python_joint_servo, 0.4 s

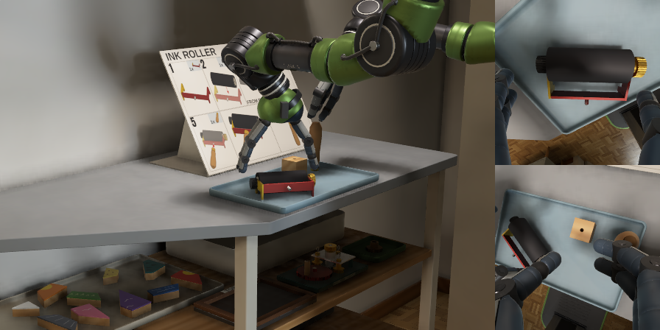R joints -6 9 90 55 -91 72, 559 -39 151, 29 31 -90, 37 -91 -19, 34, tips 0 -26 146, 12 25 146, -12 25 147. L joints -4 16 74 35 -109 60, 527 126 72, 4 -2 -100, -62 -78 -1, 126, tips 0 75 146, 12 -74 147, -12 -74 147. Torso joints 747. Base. Camera -484 1368 473, 64 -73 -25, -75 -66 1
right.servo_j([-0.108, 0.156, 1.568, 0.961, -1.582, 1.262])
right.gripper.move(0.034)
right.move_thumb(0.000, -0.026, 0.146)
right.move_index(0.012, 0.025, 0.146)
right.move_middle(-0.012, 0.025, 0.147)
left.servo_j([-0.072, 0.274, 1.285, 0.611, -1.895, 1.052])
left.gripper.move(0.126)
left.move_thumb(0.000, 0.075, 0.146)
left.move_index(0.012, -0.074, 0.147)
left.move_middle(-0.012, -0.074, 0.147)
torso.move(0.747)
base.move(0.000, 0.000, 0.000)

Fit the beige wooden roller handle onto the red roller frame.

right.servo_j([-0.133, 0.346, 1.371, 0.775, -1.656, 1.530])
right.gripper.move(0.035)
right.move_thumb(0.000, -0.027, 0.146)
right.move_index(0.012, 0.026, 0.146)
left.servo_j([-0.074, 0.268, 1.293, 0.606, -1.904, 1.053])
left.move_index(0.012, -0.073, 0.147)
left.move_middle(-0.012, -0.073, 0.147)
